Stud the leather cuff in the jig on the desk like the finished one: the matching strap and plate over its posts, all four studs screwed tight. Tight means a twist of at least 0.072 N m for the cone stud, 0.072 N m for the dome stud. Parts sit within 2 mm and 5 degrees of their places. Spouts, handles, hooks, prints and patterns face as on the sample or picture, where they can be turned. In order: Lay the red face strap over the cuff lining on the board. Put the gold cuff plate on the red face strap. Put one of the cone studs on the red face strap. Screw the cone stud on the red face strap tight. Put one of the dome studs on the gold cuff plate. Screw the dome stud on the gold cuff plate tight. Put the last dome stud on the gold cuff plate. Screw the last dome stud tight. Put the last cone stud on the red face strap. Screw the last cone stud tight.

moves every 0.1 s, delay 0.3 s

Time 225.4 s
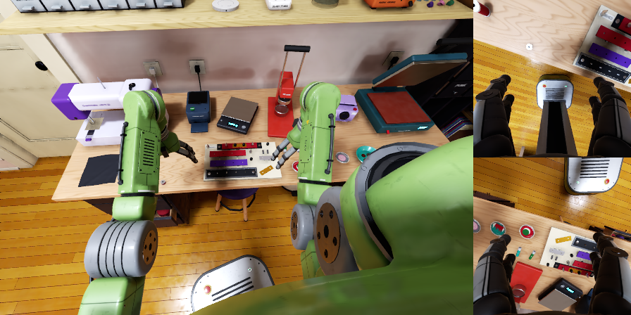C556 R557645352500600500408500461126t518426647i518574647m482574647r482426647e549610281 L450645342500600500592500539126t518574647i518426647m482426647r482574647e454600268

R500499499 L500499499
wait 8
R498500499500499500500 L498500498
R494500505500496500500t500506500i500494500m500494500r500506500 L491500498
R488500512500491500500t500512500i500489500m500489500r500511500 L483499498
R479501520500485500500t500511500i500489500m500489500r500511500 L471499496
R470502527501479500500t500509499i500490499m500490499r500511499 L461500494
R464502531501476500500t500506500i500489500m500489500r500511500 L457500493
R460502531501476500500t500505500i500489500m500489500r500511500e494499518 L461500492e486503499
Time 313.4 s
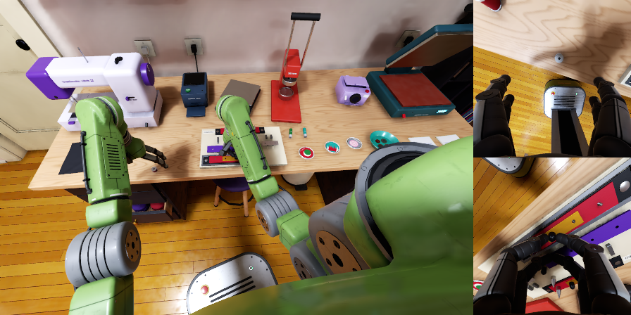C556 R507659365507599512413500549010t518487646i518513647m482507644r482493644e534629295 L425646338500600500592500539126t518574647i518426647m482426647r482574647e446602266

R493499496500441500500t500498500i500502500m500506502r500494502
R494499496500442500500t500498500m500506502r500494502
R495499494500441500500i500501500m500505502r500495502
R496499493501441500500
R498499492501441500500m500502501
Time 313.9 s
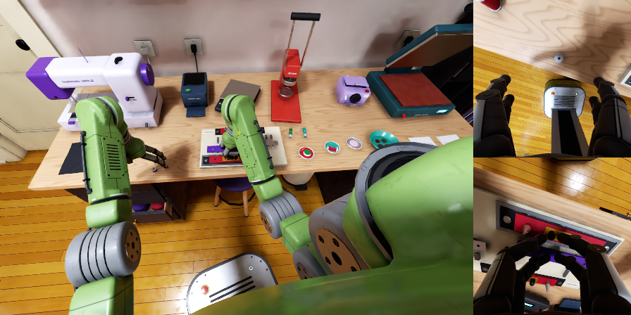C556 R502658364493599512413500450016t518484646i518516647m482512645r482488645e536628293 L425646338500600500592500539126t518574647i518426647m482426647r482574647e446602266

R499499491500441500500r500499500
R501499491500441500500r500499500
R502500492500441500500
R504500493500441500500
R506499493500441500500
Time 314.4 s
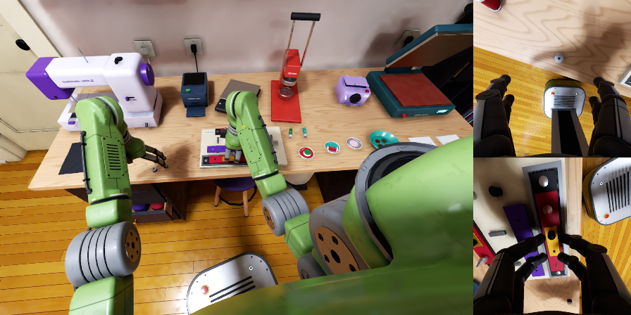C556 R500658361486599499506500400019t518483646i518517647m482517647r482483647e537621294 L425646338500600500592500539126t518574647i518426647m482426647r482574647e446602266

R507500495500441500500
R507501496500443500500
R506503498500453500500
R504504499501466500500
R502502500501482501500
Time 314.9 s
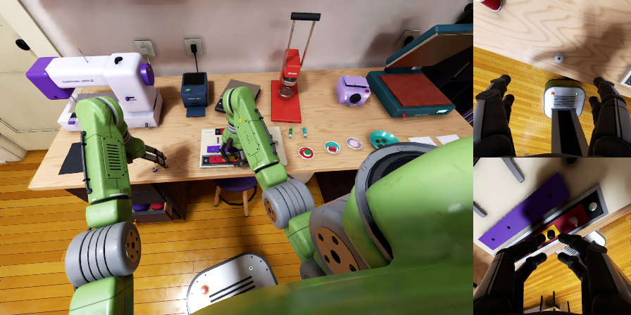C556 R503658357495599487592500462019t518483646i518517647m482517647r482483647e536610295 L425646338500600500592500539126t518574647i518426647m482426647r482574647e446602266

R501501499500494500500
R501499499500499500500
hold
Rt500502500i500498500m500497500r500503500
R500499499500501500500t500504500i500495500m500495500r500505500
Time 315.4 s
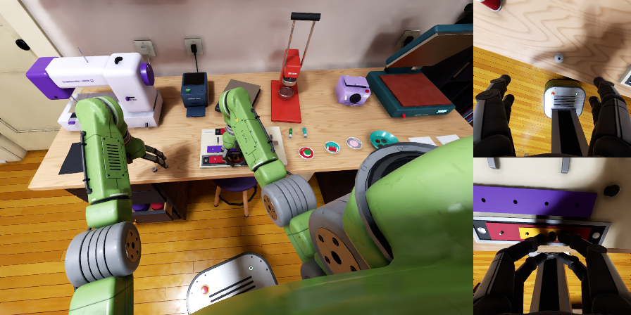C556 R505659357502599486599500514018t518483646i518517646m482517647r482483647e535606295 L425646338500600500592500539126t518574647i518426647m482426647r482574647e446602266

R500499499500503500500m500495500
R500500499500506500500t500504500i500496500r500504500
R499500499500510500500t500502499i500496498m500495498r500504498
R497500499500524500500t500505498i500491496m500491496r500508496
R495500500500539500500t500506497i500489495m500490495r500509495
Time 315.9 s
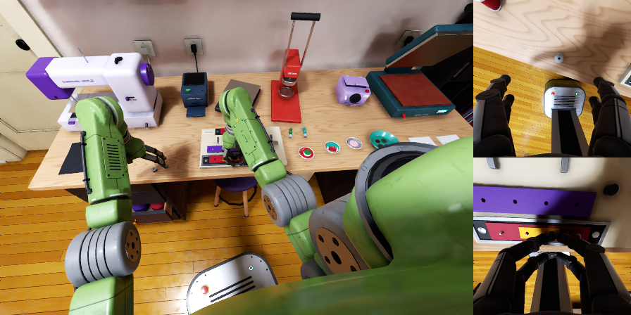C556 R505659357502599486599500512012t518486646i518514647m482513647r482486647e535606295 L425646338500600500592500539126t518574647i518426647m482426647r482574647e446602266

R494499502500550500500t500508497i500489496m500492497r500508497
R494499503500556500500
R494499504500559500500
R496500505500559500500
R498500506500559500500
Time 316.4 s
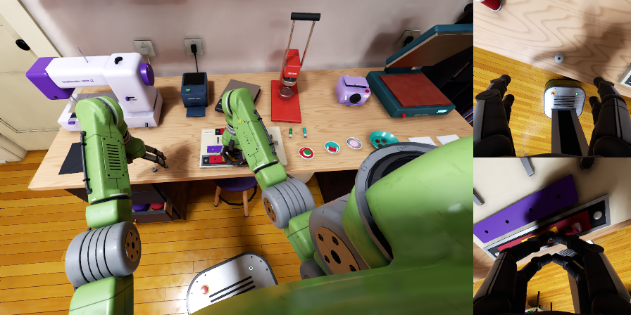C556 R503659357494599487591500458009t518487646i518512646m482506644r482493643e536611295 L425646338500600500592500539126t518574647i518426647m482426647r482574647e446602266

R499500507500559500500
R500500507500560500500
R502499506500559500500
R504499505500559500500
R505500505500559500500
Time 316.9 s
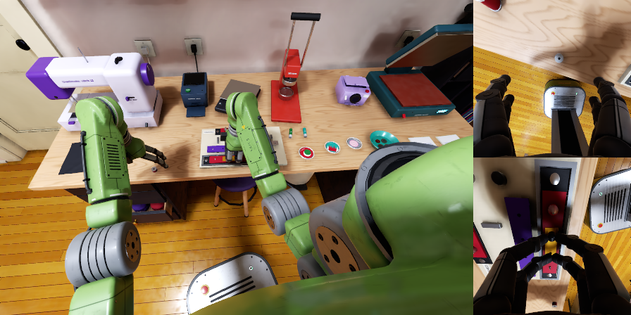C556 R500659361486599500503500400009t518487646i518512646m482506644r482493644e537623293 L425646338500600500592500539126t518574647i518426647m482426647r482574647e446602266

R506500504500559501500
R507499502500559501500
R508500500500559500500
R508500499500558500500
R507499498500552500500
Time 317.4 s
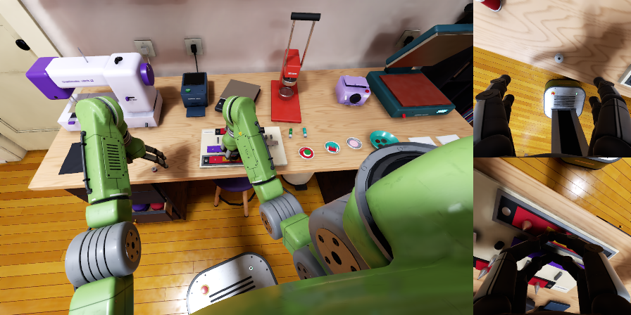C556 R503659365495599513407500464009t518487646i518512646m482506644r482493644e535630293 L425646338500600500592500539126t518574647i518426647m482426647r482574647e446602266

R505500497500543500500
R503500498500525500500
R501499499500509500500
hold
hold
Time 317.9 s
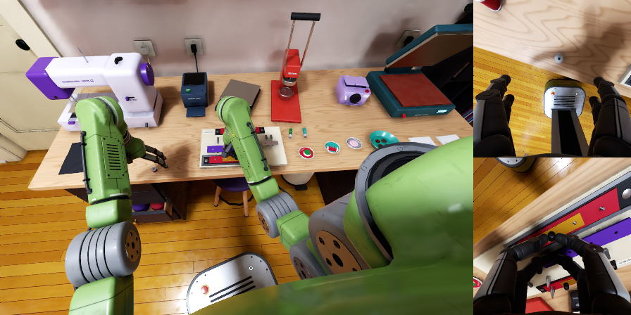C556 R507659364507599512415500553009t518487646i518512646m482506644r482493644e534630294 L425646338500600500592500539126t518574647i518426647m482426647r482574647e446602266

R499498499500494500500t501505498i499493497m500496498r500504498
R498496500500485500500t500502499i500498499m500499499r500501499
R497495501500468500500t500499500i500501500m500501500r500499500
R495495501500452500500t500499500i500501500m500501500r500499500
R493497499500444500500t500497500i500502500m500502500r500498500
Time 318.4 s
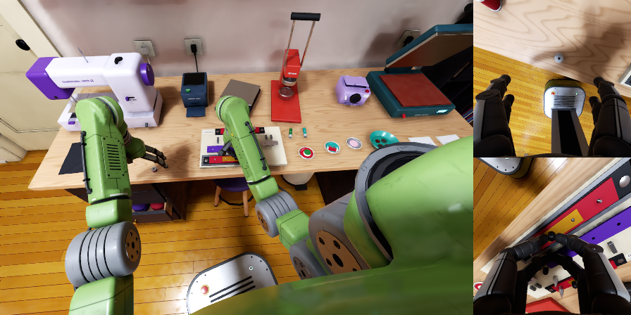C556 R507659364507599512414500551009t518487646i518512646m482506644r482493644e534630294 L425646338500600500592500539126t518574647i518426647m482426647r482574647e446602266

R493499498500443500500t500496500i500504500m500506500r500495500
R493499497500443500500m500508501r500493501
R494499496500443500500t500498501m500508502r500493502
R495499494500443500500i500502501r500495502
R496499493500443500500m500503501
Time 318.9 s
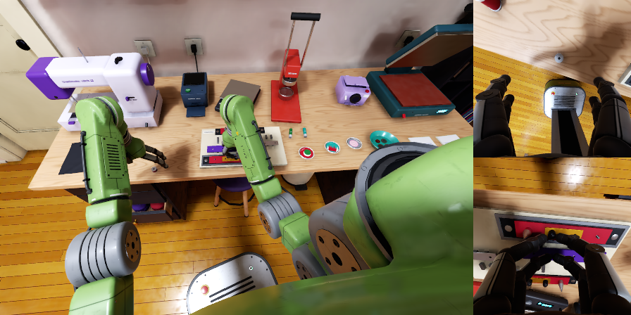C556 R503658365495599513408500461015t518484646i518515646m482510644r482490644e536628293 L425646338500600500592500539126t518574647i518426647m482426647r482574647e446602266

R497499492501443500500r500498501
R499499492501443501500
R501500492500443500500
R502500492500442500500
R504499492500443500500
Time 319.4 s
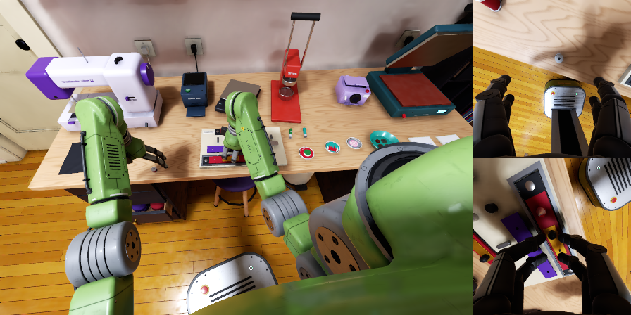C556 R500657362487599503480500402019t518483647i518518647m482517646r482484646e537623293 L425646338500600500592500539126t518574647i518426647m482426647r482574647e446602266

R505499493500443500500
R506500494501442500500
R506501496501444500500
R506503498500455500500
R505504499500468500500
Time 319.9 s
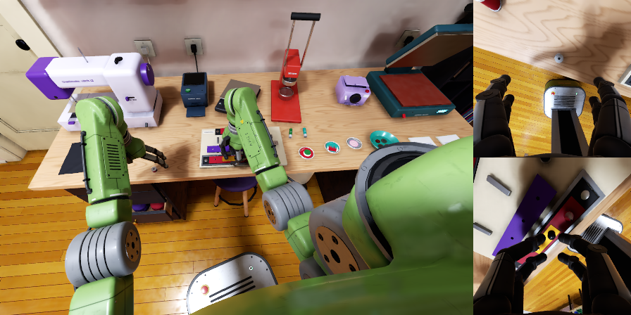C556 R502658357492599488583500445019t518483647i518518647m482517646r482483647e536611295 L425646338500600500592500539126t518574647i518426647m482426647r482574647e446602266

R503502499500482500500
hold
Ri500501500
R500500499
Rt500503500i500497500m500498501r500503500
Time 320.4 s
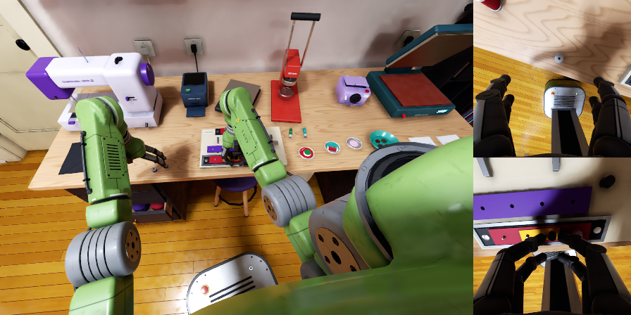C556 R505659356501599486600500504018t518483647i518517647m482517646r482483647e535607295 L425646338500600500592500539126t518574647i518426647m482426647r482574647e446602266

R500500499500501500500t500505500i500495500m500496501r500505500
R501499499500503500500t500505500
R500499499500505500500t500502499i500496499m500497499r500503499
R499499499500510500500t500505497i500492496m500493496r500506497
R497499500501524500500i500493497m500494497
R495499501501539500500t500506498i500492497m500494498r500506498
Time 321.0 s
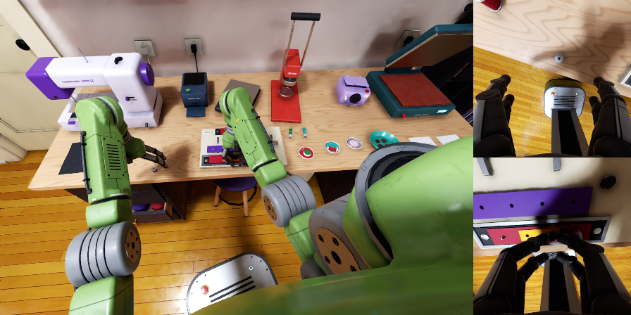C556 R505659356500599486600500502012t518486647i518514647m482514647r482487647e535607295 L425646338500600500592500539126t518574647i518426647m482426647r482574647e446602266

R494499502500550500500i500493498
R494499503500556501500r500502500
R495499505500558501500e502517496
R497499506500558500500
R498499506500558500500
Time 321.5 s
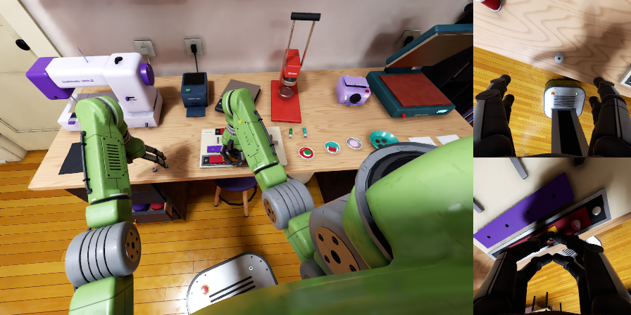C556 R503659357493599488586500449010t518487646i518513646m482507644r482493644e536612295 L425646338500600500592500539126t518574647i518426647m482426647r482574647e446602266

R499500506500558500500
R502500507500559500500
R503499506500559500500
R504500505500558500500
R506500505499558500500
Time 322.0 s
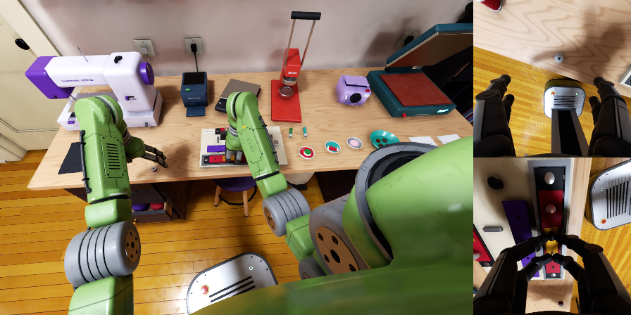C556 R500659361486599501495500400010t518487646i518512647m482507644r482493644e537622293 L425645338500600500592500539126t518574647i518426647m482426647r482574647e446601266

R507500503499558501500
R507499502500559500500
R508499500500558500500
R508500498500557500500e497498503
R506500497500549500500
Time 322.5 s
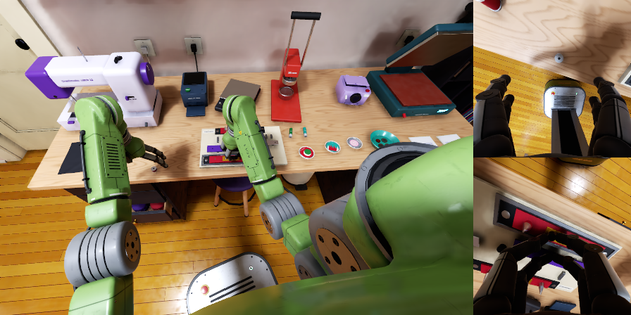C556 R503659365494599513409500459010t518487646i518513647m482507644r482493644e536628293 L425645338500600500592500539126t518574647i518426647m482426647r482574647e446601266

R504499497500538500500
R503499498500522500500
hold
hold
R499498499500494500500t501504499i500494498m500499500
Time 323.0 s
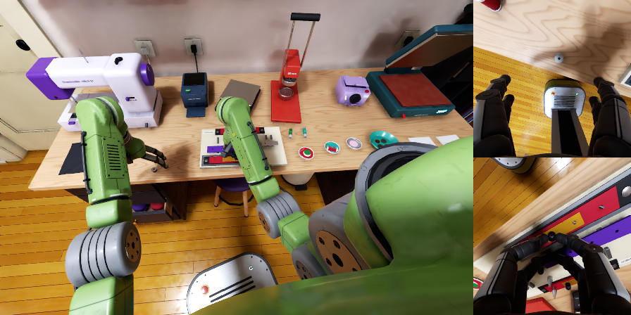C556 R507659364507599512414500551009t518487646i518513647m482507644r482493644e534629294 L425646338500600500592500539126t518574647i518426647m482426647r482574647e446602266

R498496500500485500500t500501500i500498500r500501500
R496495501500468500500t500499500i500501500m500501500r500499500
R494496501500451500500i500502500r500498500
R493497500500444500500t500497500i500503500m500502500r500497500
R493498498500443500500t500496500i500505500m500506501r500494501
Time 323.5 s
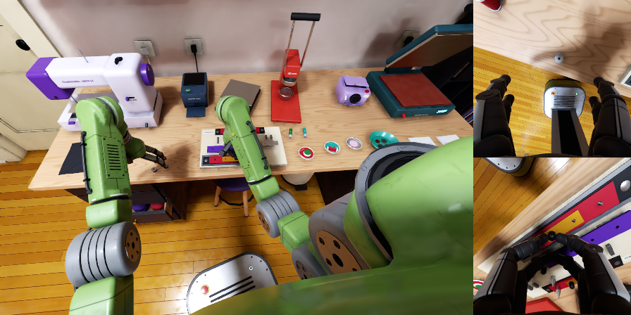C556 R507659365507599512412500548009t518487647i518513647m482507645r482493644e534628294 L425646338500600500592500539126t518574647i518426647m482426647r482574647e446602266

R494499497501442500500m500507501r500493501
R494499496501443500500i500502500m500507502r500494502
R495499494500443500500r500496501
R496500493500442500500m500503501r500497501
R498500492500442500500
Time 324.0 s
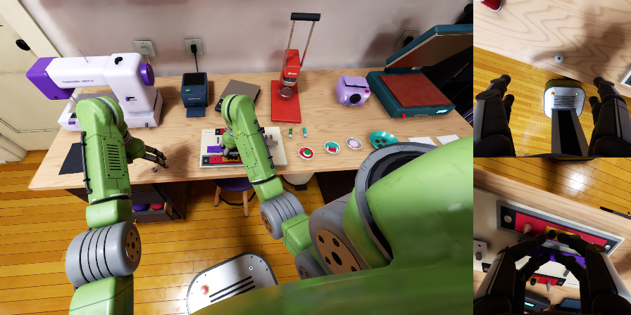C556 R503658365493599512413500451018t518483647i518517647m482512645r482487645e536627292 L425646338500600500592500539126t518574647i518426647m482426647r482574647e446602266

R499499491500442500500
R500499491500442500500
R502499492500443500500
R504499493500443500500
R505499494500442500500
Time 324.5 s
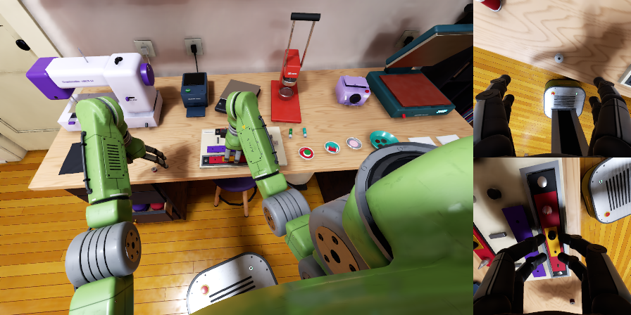C556 R500658361486599500503500400019t518483646i518517647m482517647r482483646e537620293 L425646338500600500592500539126t518574647i518426647m482426647r482574647e446602266

R506500495500442500500
R507501496501444501500
R506503497501454501500
R505504498500466500500
R503503499500482499500
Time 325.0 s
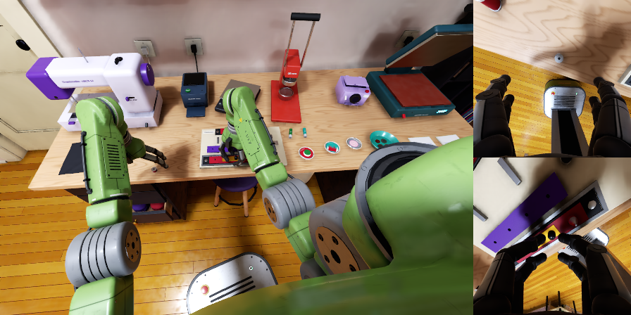C556 R503658357494599487590499456019t518483646i518517647m482517647r482483646e536609295 L425646338500600500592500539126t518574647i518426647m482426647r482574647e446602266

Ri500501500
hold
R500499499500500501500
Ri500502500
hold
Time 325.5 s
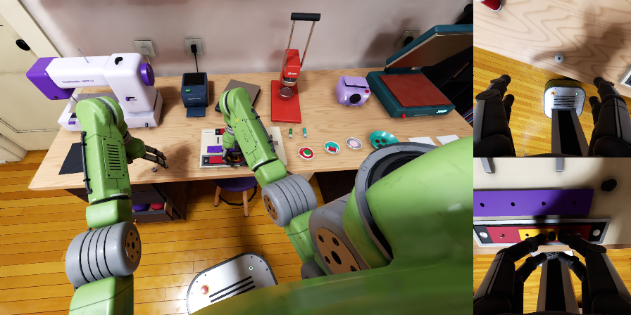C556 R505660357501599486600500507018t518483646i518516647m482517647r482483646e535605295 L425646338500600500592500539126t518574647i518426647m482426647r482574647e446602266

R501500499i500501500
hold
hold
R502501499
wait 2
Ri500503501
hold
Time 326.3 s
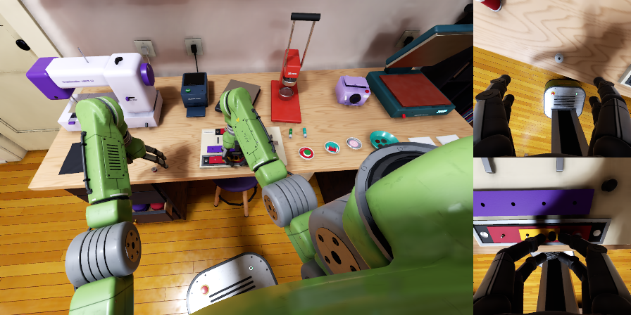C556 R505660357501599486600500507018t518483646i518516646m482517647r482483646e536606295 L425646338500600500592500539126t518574647i518426647m482426647r482574647e446602266

R501500499500501500500t500505500i500497501m500495500r500505500
Ri500496500
R500500499500503500500t500505500i500496500m500495500r500505500
R500499500500506500500t500502499i500497499m500497499r500502499
R499500500500516500500t500504498i500493497m500495497r500505497
R497500500500529500500
R495499501500541500500t500507498i500492497m500494498r500506498
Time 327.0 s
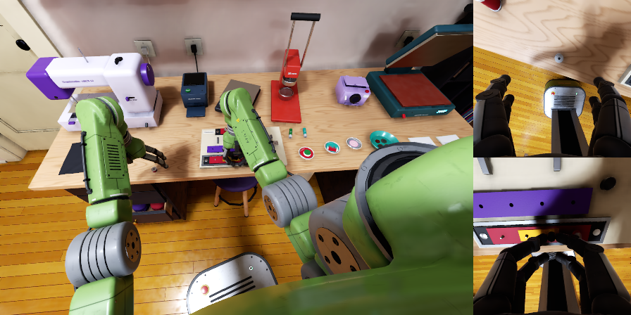C556 R505660357501599486600500504012t518486647i518514647m482512647r482487647e536606295 L425646338500600500592500539126t518574647i518426647m482426647r482574647e446602266

R494499502500548500500i500493498
R495499503500551500500r500502500
R496499504500552500500t501506498
R497500505500553500500
R498500505500553500500
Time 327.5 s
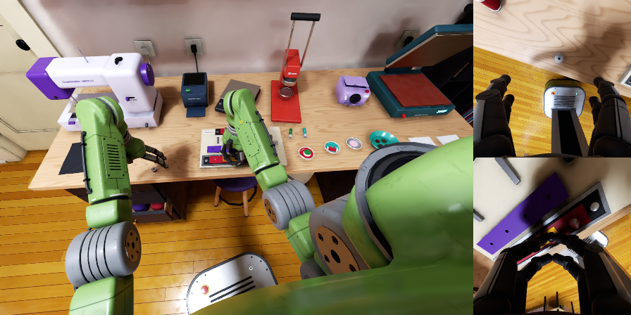C556 R502660357492599489580500440010t518487647i518512646m482507644r482493644e536611294 L425646338500600500592500539126t518574647i518426647m482426647r482574647e446602266

R499500506500552500500
R500500506500552499500
R502501506500553499500
R503502506499553498500
R503501505499548498500
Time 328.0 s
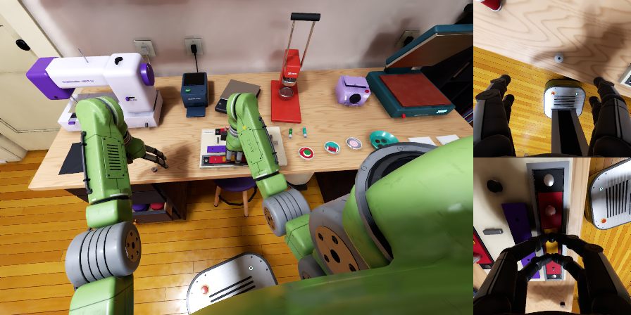C556 R501660361486599501494500400010t518487647i518512646m482507644r482493644e537621293 L425646338500600500592500539126t518574647i518426647m482426647r482574647e446602266

R503501504499540499500
R502501503500527500500
R501501502500513500500
hold
hold
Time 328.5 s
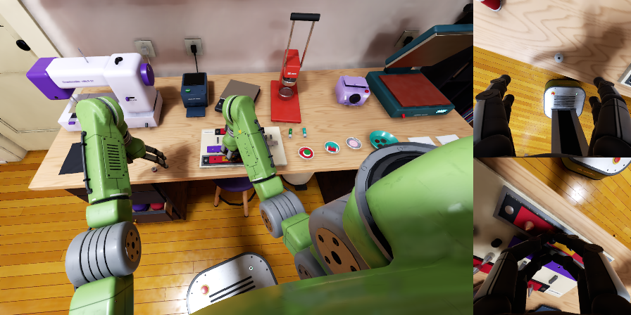C556 R502660364493599508421500439008t519488646i518512646m482507644r482493644e536626294 L425646338500600500592500539126t518574647i518426647m482426647r482574647e446602266

R500501503500506500500
R500501504501513500500
R500501504501515500500
R501501503500514500500
R501501502500509500500
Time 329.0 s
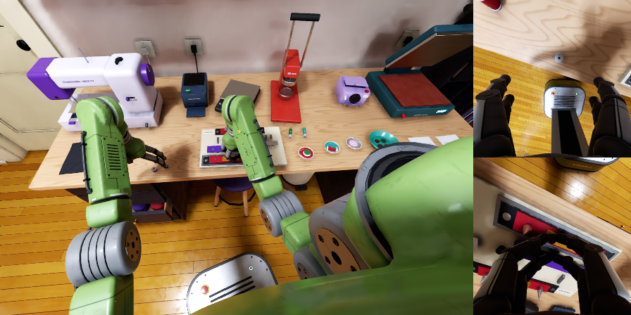C556 R503660365495599509412500453009t519488646i518512646m482507644r482493644e535627295 L425646338500600500592500539126t518574647i518426647m482426647r482574647e446602267

hold
hold
Rt499507497i501490496m500496498r500504498
Rt499513494i501481492m500488494r500513494
R501501501t499520490i501472486m500479488r500522488
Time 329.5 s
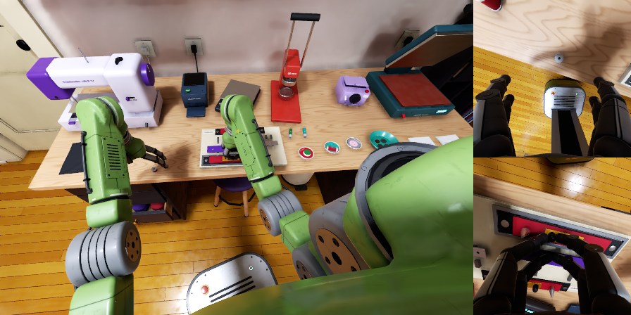C556 R503660366496599509406500466009t519488646i518512646m482506644r482494644e535627295 L425646338500600500592500539126t518574647i518426647m482426647r482574647e446602266

Ri501472485m500479488
R501501501501500500500t500520490i501472485
R501501501501503500500i501472485
R502501501500509500500i501472485
R504501501500528500500
R507501501500547500500
R508501500500557500500i501472486
R508501499500555500500
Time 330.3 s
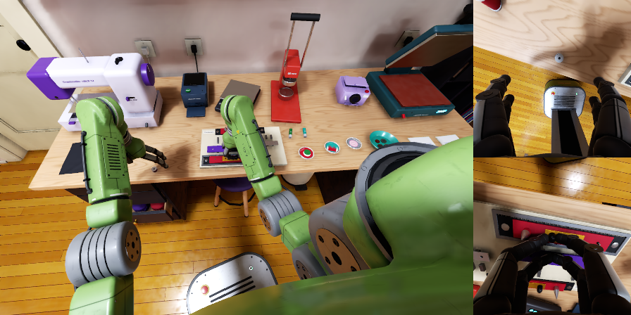C556 R504660366497599510402500478008t518488646i518512646m482505643r482495643e535628295 L425646338500600500592500539126t518574647i518426647m482426647r482574647e446602266

R505501497500534500500
R501501497500512500500
Rt501521489i501475487
Ri501477488
Rt501516492i501484492m500484492r500516492
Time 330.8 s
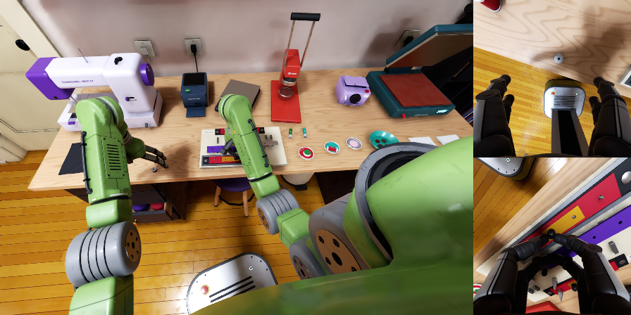C556 R507660366506599509417500556004t517488646i518508645m482505643r482495643e534629296 L425646337500600500592500539126t518574647i518426647m482426647r482574647e446602265

R498501495t500505498i500494498m500494498r500506498
Rt500499500i500501500m500501500r500499500
R498500496t500498500
R498499496t501498500i500502500m500501499r500499499e500496498 Le500501501
R499498495501495499500t500498500i500502501m500502500r500498500
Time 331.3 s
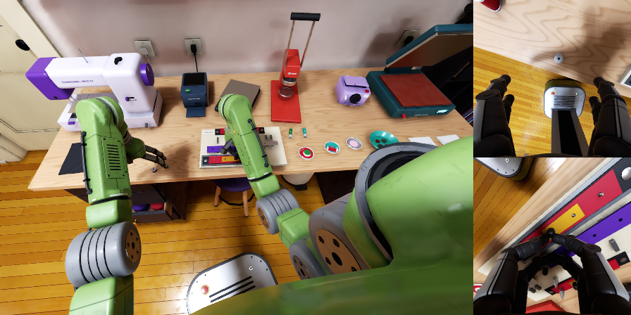C556 R508660366506599509417500556003t517489646i518508644m482506644r482494644e534629296 L425646337500600500592500539126t518574647i518426647m482426647r482574647e446602265

R499498495503488498500t500497500i500503500m500503500r500497500
R497498498502474499500t500497500i500502500
R495498500500461499500t500499500
R494499500500455500500i500499499
R494500499500456500500
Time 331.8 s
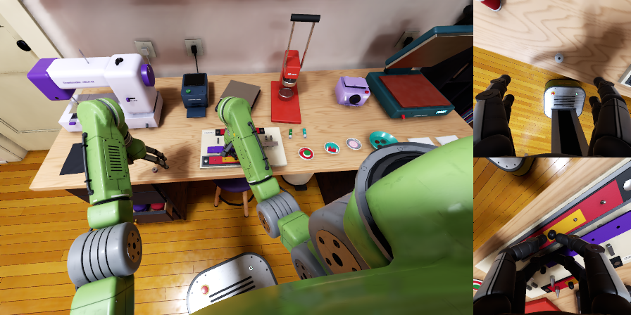C556 R507660365506599513411500545013t517484646i518514645m482509644r482491644e534630294 L425647337500600500592500539126t518574647i518426647m482426647r482574647e446603266

R496500499501464500500
R498501499501474500500i500499499
R499501499500486500500i500498499
hold
hold
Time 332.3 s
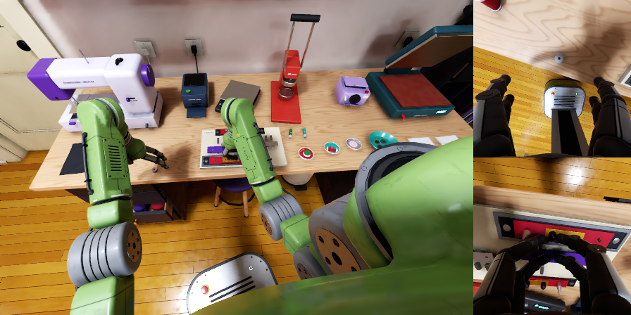C556 R504660365496599514405500469015t517484646i518514645m482510644r482490644e536629292 L425647338500600500592500539126t518574647i518426647m482426647r482574647e446603266

Ri500497500
Rt501503500i500504502m500503503r500497503
Rt501502500i500502502m500503502r500497502
R501500499t501504498i500497499m500497499r500502499
Rt501505498i500493498m500494498r500506498
Rm500494498
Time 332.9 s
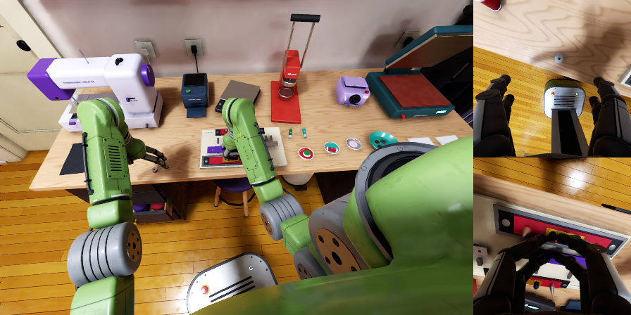C556 R504661365495599513406500466014t518485646i518515645m482512646r482488645e536629292 L425647338500600500592500539126t518574647i518426647m482426647r482574647e446603266

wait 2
R500500499
R500501499499500500500r500502500
R500501499498500499500
R500501500497500499500t500503499
Ri500494498
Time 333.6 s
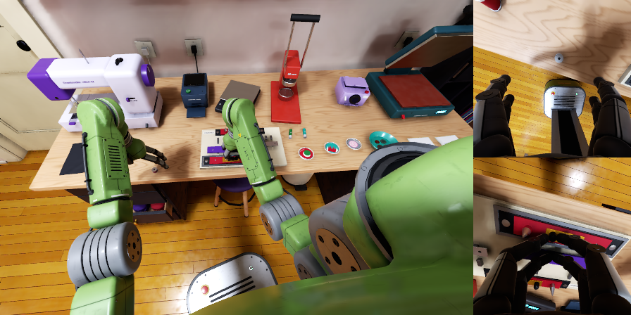C556 R504661365495599513406500466010t519488645i518514645m482507644r482492644e536629292 L425647338500600500592500539126t518574647i518426647m482426647r482574647e446603266

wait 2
Rt500508497i500487495m500491496r500508496
R500501499t500515493i500478490m500482491r500517490
Rt500518491i501474487m500478488r500521487
Rt500518491i501474487r500521488
R500501499500502500500
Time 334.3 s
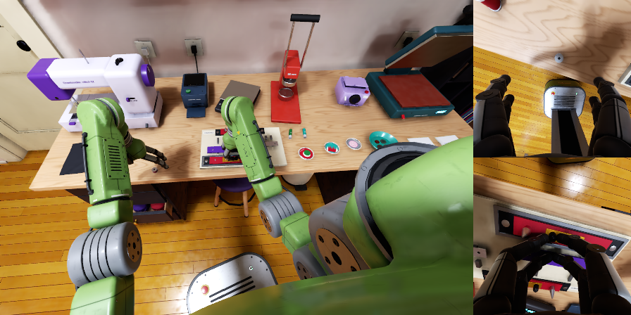C556 R503661365496599510406500466009t519489645i518513645m482506644r482494644e535628294 L425647338500600500592500539126t518574647i518426647m482426647r482574647e446603266

R501502499500505500500i501475487
R503502499500518500500i501475487
R506501499500539500500
R507502499500554500500
R508502498500559500500
R506501497500546500500
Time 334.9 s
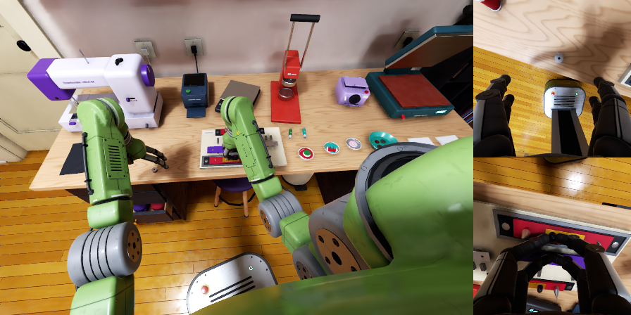C556 R504661365498599510402500478007t518489645i518512645m482505643r482495643e535628294 L425647338500600500592500539126t518574647i518426647m482426647r482574647e446603266

R503501498501523500500
Ri501477489r500520489e501488496
Rt500514494i501483493m500486493r500514493e501488496
Rt500509497i501489497m500492497r500508497e501487496
Rt501505499i501496500m500498500r500502500
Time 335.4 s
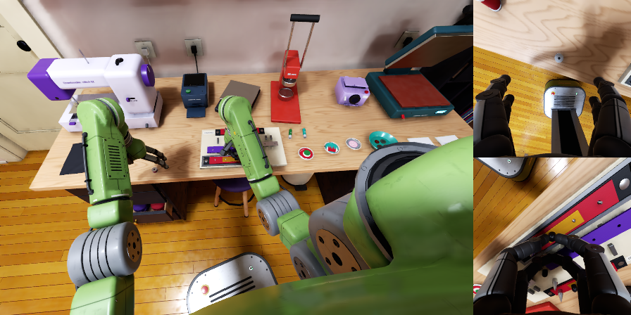C556 R507661365505599509416499555006t518489645i518511644m482505643r482495643e534629295 L425647338500600500592500539126t518574647i518426647m482426647r482574647e446603266

Rt501505499m500499500r500501500
Rt500503498i500498499
Rt500501499i500499499m500499499r500501499
R500500499t500500499i500500499m500500499r500500499
R500499499t500499500i500500499m500501499r500499499
R500498499501498499500t500498500i500501500m500502500r500498500
R500497499502494498500t500498500i500502500m500502500r500498500
R499496500503483498500
R497497501502468499500
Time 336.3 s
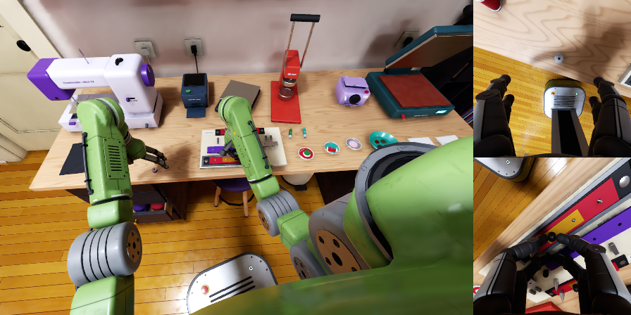C556 R507661364506599509417500555012t517486646i518514645m482507644r482492644e534630295 L425647338500600500592500539126t518574647i518426647m482426647r482574647e446603266

R495498501501458500500t500499500m500506501r500495501
R494499500500455500500t501499501i500501501m500507502r500494502
R495500499500459500500t501498501m500507502r500494502
R496501499500468500500r500496501
R498501499500480500500
